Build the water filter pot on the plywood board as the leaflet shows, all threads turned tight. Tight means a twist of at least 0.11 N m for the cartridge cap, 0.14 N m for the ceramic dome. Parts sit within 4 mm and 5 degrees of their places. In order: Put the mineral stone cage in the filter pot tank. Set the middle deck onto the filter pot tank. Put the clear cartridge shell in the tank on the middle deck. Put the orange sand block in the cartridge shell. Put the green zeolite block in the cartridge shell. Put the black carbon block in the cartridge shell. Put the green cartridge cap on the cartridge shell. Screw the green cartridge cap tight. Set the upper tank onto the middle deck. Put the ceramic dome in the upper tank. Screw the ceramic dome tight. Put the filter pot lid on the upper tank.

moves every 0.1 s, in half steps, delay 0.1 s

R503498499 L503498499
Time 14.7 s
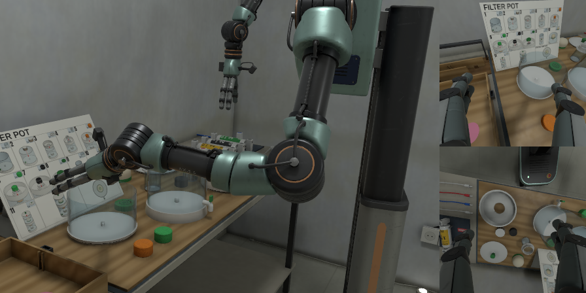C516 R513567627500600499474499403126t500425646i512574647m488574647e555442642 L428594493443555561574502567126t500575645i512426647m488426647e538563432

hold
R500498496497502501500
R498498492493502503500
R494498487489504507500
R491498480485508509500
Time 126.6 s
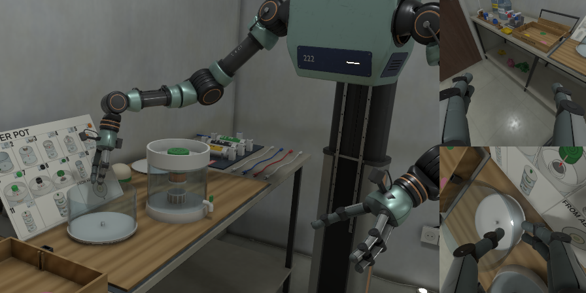C516 R416621563489591461459532585024t500479646i512521647m488521647e493555623 L559594431419555478475502597126t500575645i512426647m488426647e664562500

R502512501t500506500i500495500m500495500
Rt500506500i500495500m500495500
Rt500506500i500494500m500495500
R502498501t500506500i500494500m500495500
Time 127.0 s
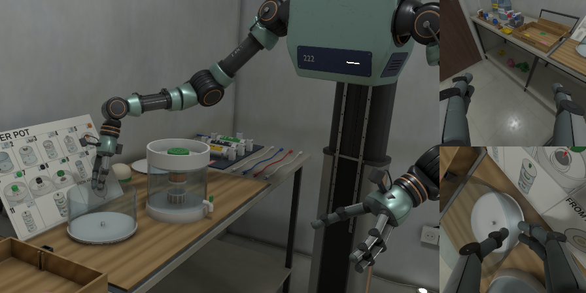C516 R416624563489591461459532585013t500486646i512516647m488516647e493555622 L559594431419555478475502597126t500575645i512426647m488426647e664562500

Rt500506500i500494500m500495500
Rt500505500i500494500m500494500
Rt500500499i500494500m500494500
Rt500503499i500498499m500499499
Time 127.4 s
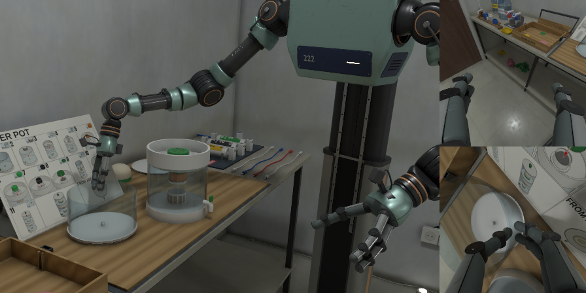C516 R416624563488591461459532586002t500490646i512509648m488509648e493555622 L559594432419555478475502597126t500575645i512426647m488426647e664562500

Rt500516492i500488494m500490495
Rt500529482i500479488m500481489
Rt500536473i500472483m500473484
R502496501t500535475m500474485
Ri500473484
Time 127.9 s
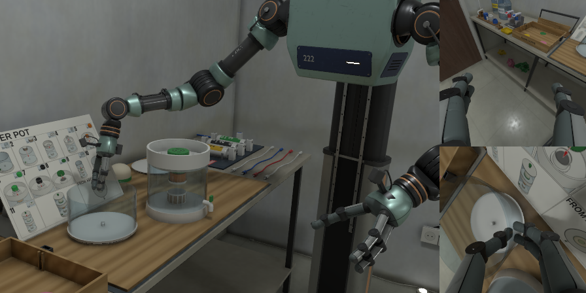C516 R416624563488591461459532586000t500493645i512508646m488507646e493555622 L559594431419555478475502597126t500575645i512426647m488426647e664562500

hold
hold
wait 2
R502492501
hold
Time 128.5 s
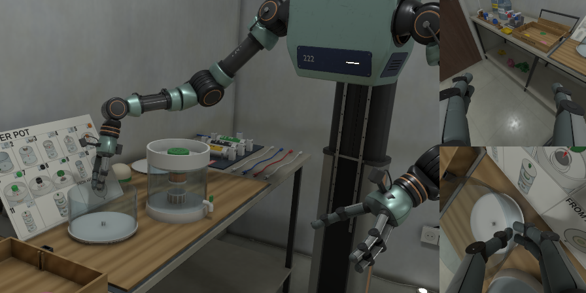C516 R416624563488591461459531586000t500493645i512508646m488508646e493555622 L559594432419555478475502597126t500575645i512426647m488426647e664562500

hold
hold
R502480501
R502460501
R500430500497496501500
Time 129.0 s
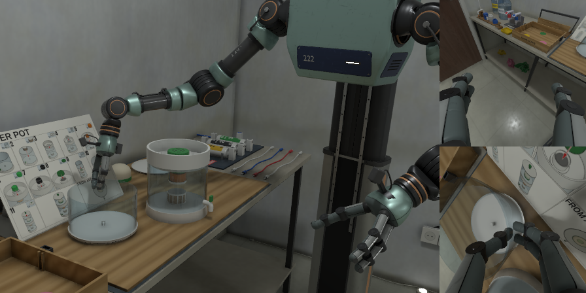C516 R416623563488591461459531586000t500493645i512508646m488508646e493555623 L559594431419555478475502597126t500575645i512426647m488426647e664562500

R501408498497492501500
R503392499496488500500
R506384499496486500500
R507382500496482500500
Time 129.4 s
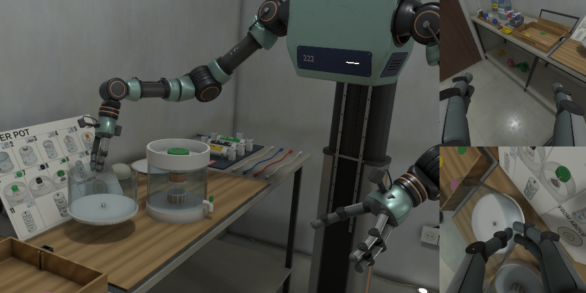C516 R416606563489591460455531583000t500493645i512507646m488508646e490551628 L559594432419555478475502597126t500575645i512426647m488426647e664562500

R509382501493480500500
R510384504493480500500
R513384506493480500500
R522392514494478501500
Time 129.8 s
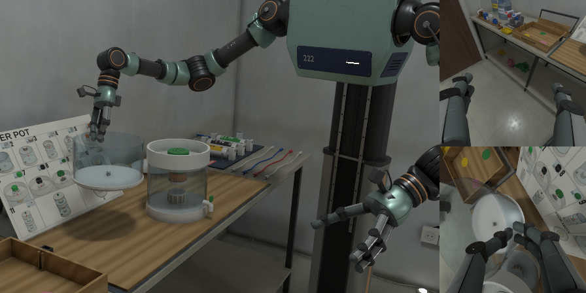C516 R417583562494590456444533576000t500493645i512507646m488508646e485543634 L559594432419555478475502597126t500575645i512426647m488426647e664562500

R530406521496478502500
R533430527499478502500
R535452531499478502500
R533472527499482502500
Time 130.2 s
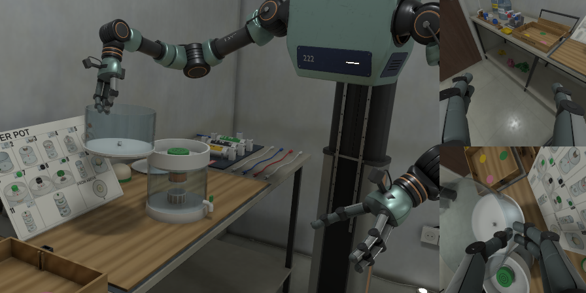C516 R422564566499589455433533566000t500493645i512507646m488508646e481533642 L559594432419555478475502597126t500575645i512426647m488426647e664562500

R525482520500486500500
R514490511
hold
hold
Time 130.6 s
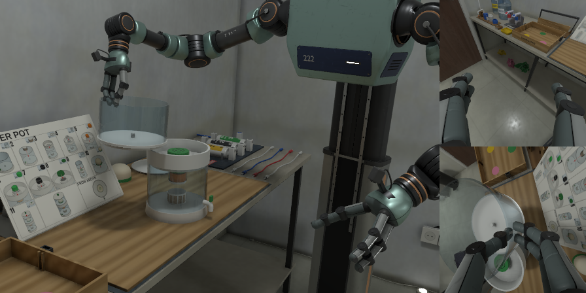C516 R427561570503589455426532559000t500493645i512507646m488508646e482527650 L559594432419555478475502597126t500575645i512426647m488426647e664562500

R503496499497500498500
hold
hold
hold
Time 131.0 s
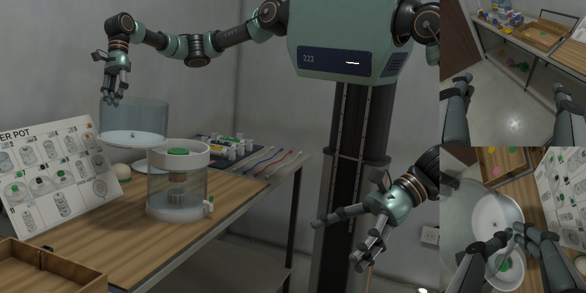C516 R427561570503589455426533559000t500493645i512507646m488508646e482527650 L559594431419555478475502597126t500575645i512426647m488426647e664562500

R503496502
B496499500
R503496502 B484496500
B468492499
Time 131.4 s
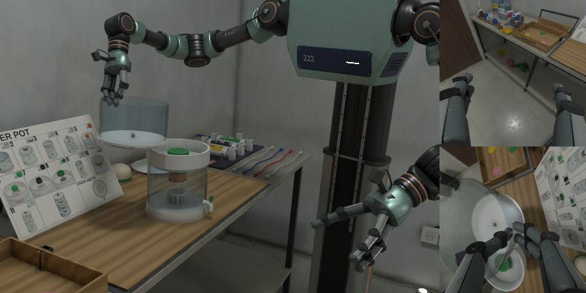C516 R427561570503589455426533559000t500493645i512507646m488508646e483526652 L559594432419555478475502597126t500575645i512426647m488426647e665562502

B455489499
B451488498
B455489499
B470492499
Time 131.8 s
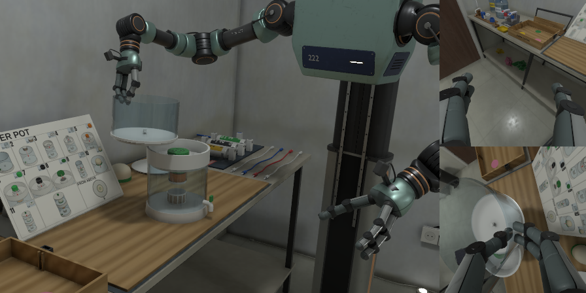C516 R435560585503589455426533559000t500493645i512507646m488508646e490525666 L567594446419555478475502597126t500575645i512426647m488426647e673562514

B487497500
hold
hold
hold
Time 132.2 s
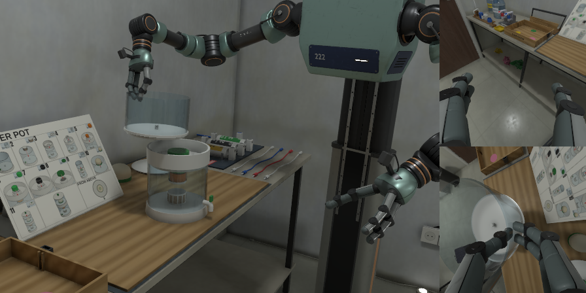C516 R440560593503589454426533559000t500493645i512507646m488508646e494527672 L571593454419554478475502597126t500575645i512426647m488426647e675563521

hold
hold
hold
hold
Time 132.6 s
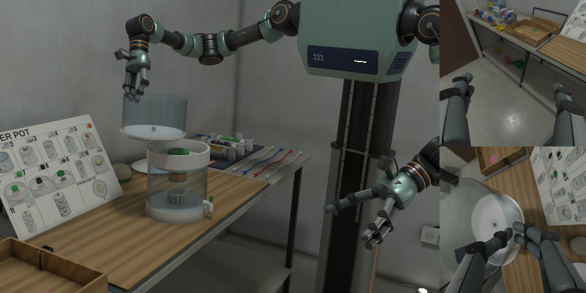C516 R439560592503589455426533559000t500493645i512507646m488508646e494526672 L570594453419555478475502597126t500575645i512426647m488426647e676562521

hold
hold
R504496500
R519498500501492498500
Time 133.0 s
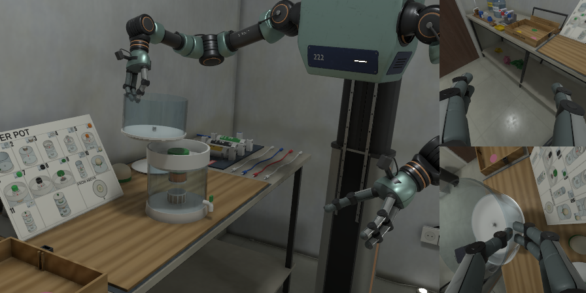C516 R439561591503589455426533559000t500493645i512507646m488508646e494526672 L570594453419555478475502597126t500575645i512426647m488426647e675563521

R533502499504484498500
R548500502505478496500
R552494511507478497500
R552492518506480499500
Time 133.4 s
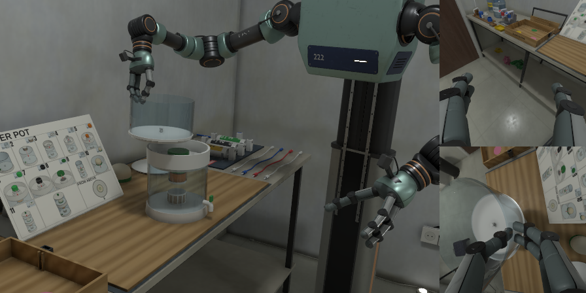C516 R444561591508590457422532553000t500493645i512507646m488508646e494528671 L570594453419555478475502597126t500575645i512426647m488426647e675562521

R547496519503484499500
R534504514499490497500
R516510508499496497500
R506508501
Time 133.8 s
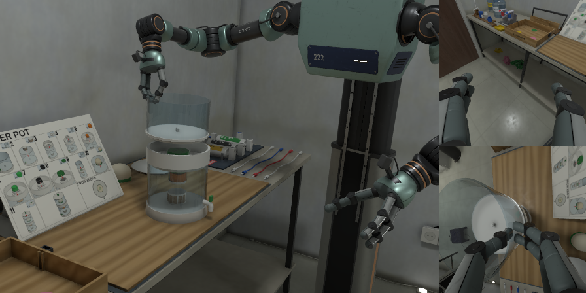C516 R453562594513591462416531545000t500493645i512507646m488508646e495519678 L570594453419555478475502597126t500575645i512426647m488426647e675562521

R503504499
R502498501
hold
hold
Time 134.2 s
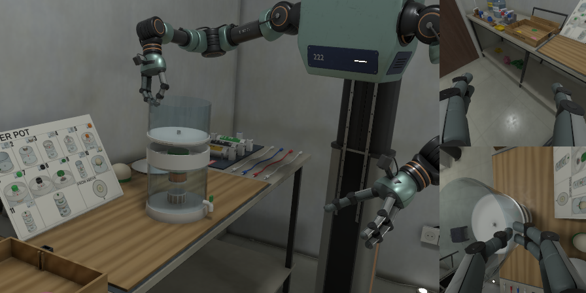C516 R453564594513591462416531544000t500493645i512507646m488508646e495520678 L570594453419555478475502597126t500575645i512426647m488426647e675563521

hold
R505498503
R505498503
hold
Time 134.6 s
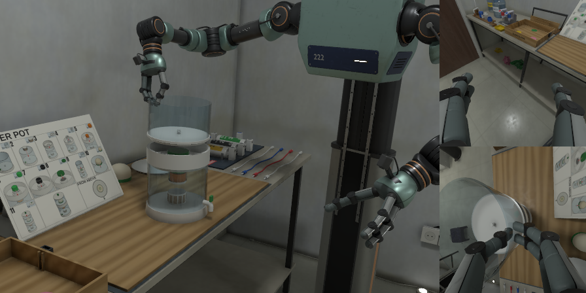C516 R454563595513591462416531545000t500493645i512507646m488508646e495520679 L570594453419555478475502597126t500575645i512426647m488426647e675562521

hold
R503506499500500496500
R501516498500500493500
R502524497
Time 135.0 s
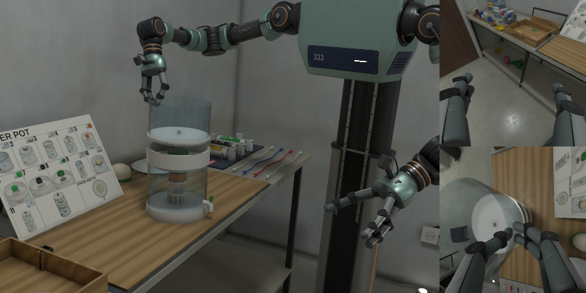C516 R454564595514591462416531545000t500493645i512507646m488508646e495521678 L570594453419555478475502597126t500575645i512426647m488426647e675562521

R503522499
R503520502
R503516502
R503514502
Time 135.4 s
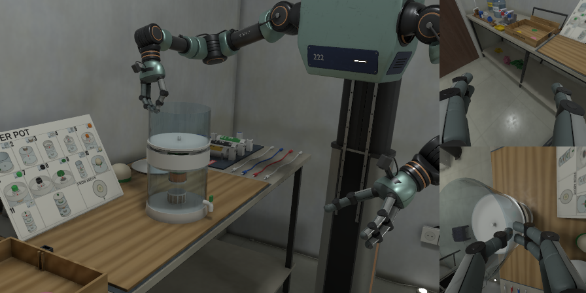C516 R454570594516591462417533545000t500493645i512507646m488508646e497527676 L570594453419555478475502597126t500575645i512426647m488426647e675562521

R503514502
hold
hold
Rm500475486
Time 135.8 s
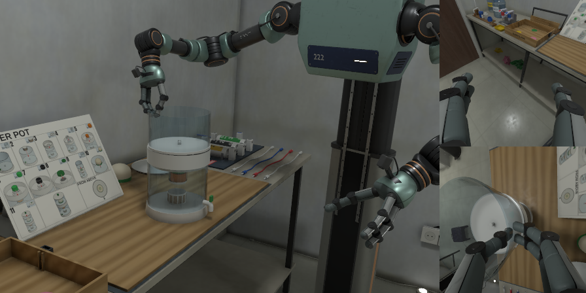C516 R454572594516591462417533545000t500493645i512507646m488508646e497528676 L570594453419555478475502597126t500575645i512426647m488426647e675562521

R502498501
hold
R502500501500500500500t500527483i500479489m500481491
Rt500510495i500493497m500493497
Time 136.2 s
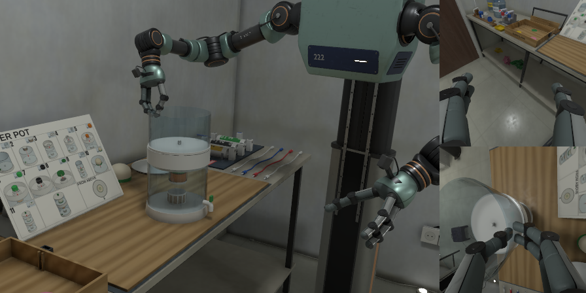C516 R454572594516591462417533545000t500493645i512507646m488508646e497528676 L570594453419555478475502597126t500575645i512426647m488426647e675562521

R503498502t500499500i500501500m500501500
R503496502t500498500i500502500m500502500
Rt500498500i500503500m500503500
Rt500497499i500504500m500504500
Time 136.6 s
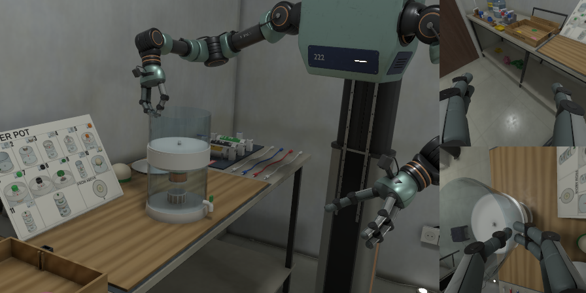C516 R454572594515591462417533545002t500490646i512509646m488509646e497528676 L570594453419555478475502597126t500575645i512426647m488426647e675563521

R503494502t500487499i500512500m500513500
R503480502t500480500i500519501m500520501
R499466502t500475500i500525500m500525500
R482450506502504501500t500474500i500527500m500527500
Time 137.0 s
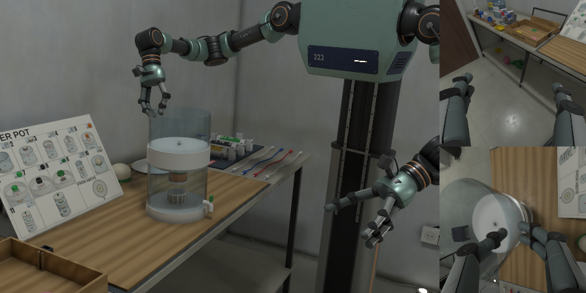C516 R454571594516591462417533545024t500479645i512520647m488521646e497527676 L570594453419555478475502597126t500575645i512426647m488426647e675562521

R460446508503510502500t500473500i500528500m500528500
R431468516506518501500t500473500i500528500m500528500
R414500525512526500500t500477500i500522500m500521500
R422526539512534503500i500513499
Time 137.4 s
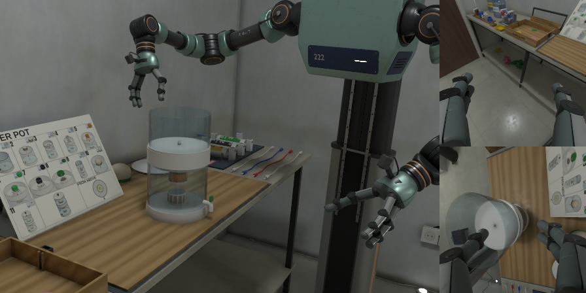C516 R443562597512592464421531553100t500442646i512558648m488559647e493529668 L570594453419555478475502597126t500575645i512426647m488426647e675563521

R437542553513536506500
R451556564513538510500
R461566563511538509500t500501500
R467574564511538509500
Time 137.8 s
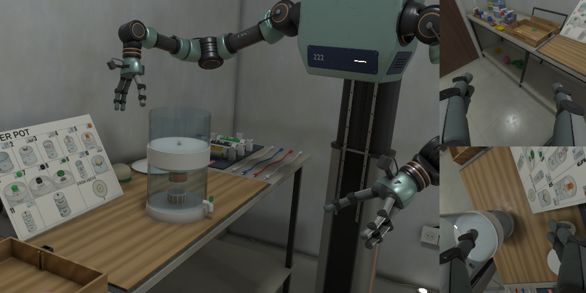C516 R431571606502595469434524571117t500432646i512566647m488566647e494529670 L570594453419555478475502597126t500575645i512426647m488426647e675562521

R470578561511536509500
R468580563512536512500
R471578562509536512500
R475576567509538512500
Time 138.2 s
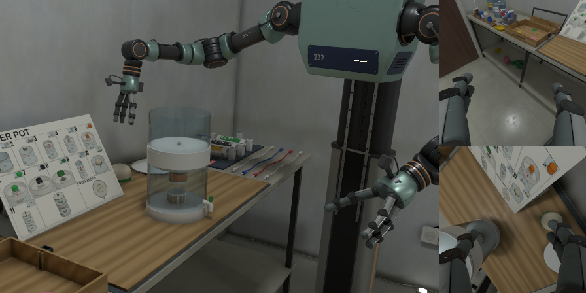C516 R424587619489597478454515587116t500433646i512566647m488566647e497529675 L570594453419555478475502597126t500575645i512426647m488426647e675562521

R477576568509538512500
R480578567509536512500
R481580568507536511500
R482576567507536511500
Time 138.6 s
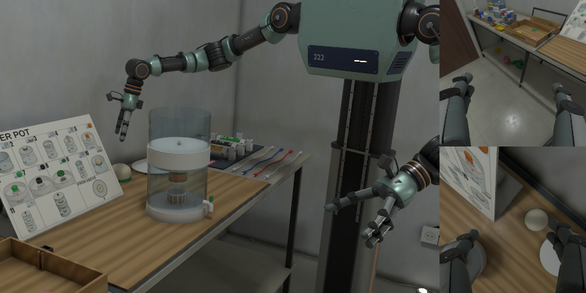C516 R418603633477597488477506597116t500433646i512566647m488566647e501533677 L570594453419555478475502597126t500575645i512426647m488426647e675562521

R486570562506532513500
R489562552504526512500
R494554541504520509500
R497544524504514505500
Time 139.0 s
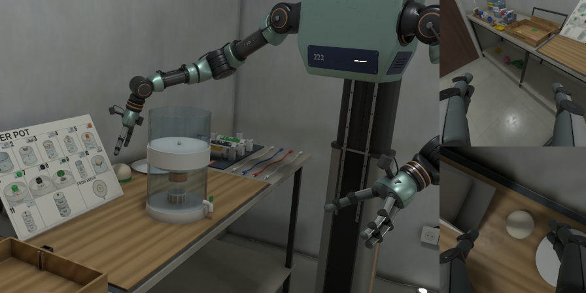C516 R415618645468595498499502600116t500433646i512566647m488566647e504540675 L570594453419555478475502597126t500575645i512426647m488426647e675562521

R501534510
R502518501
hold
hold
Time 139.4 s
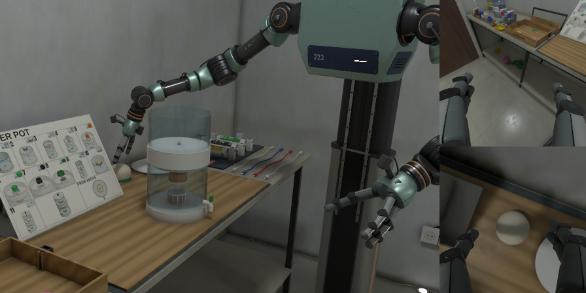C516 R414626649466594502505500600116t500433646i512566647m488566647e505544671 L570594453419555478475502597126t500575645i512426647m488426647e675563521

hold
hold
hold
R500496500
hold
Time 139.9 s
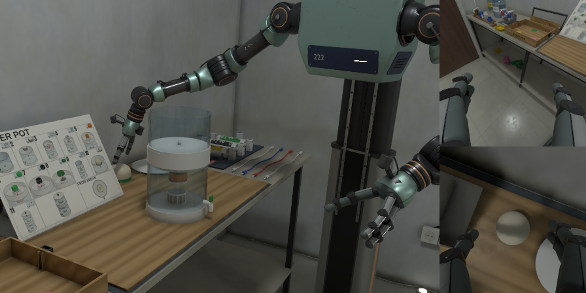C516 R414626648466594502505500600116t500433646i512566647m488566647e505544671 L570594453419555478475502597126t500575645i512426647m488426647e675562521

hold
R503498499
hold
R503500499t500504500i500496500m500497500
R502518501499500502500t500505500i500495500m500496500
R502536501
